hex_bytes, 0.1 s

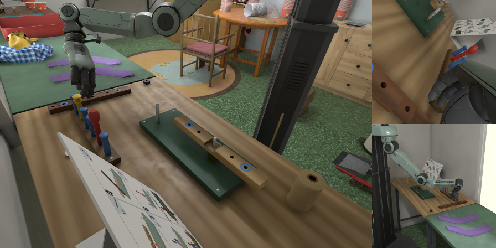R -368 390 722, -24 95 -20, 61 -1 -79, 54, tips 20 20 149, 31 93 150, 8 93 150, -14 48 79. Base. Camera 448, 3 59 81, 100 -5 0

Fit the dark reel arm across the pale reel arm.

800800800800800800888800800800800800800800800800800800800800800800
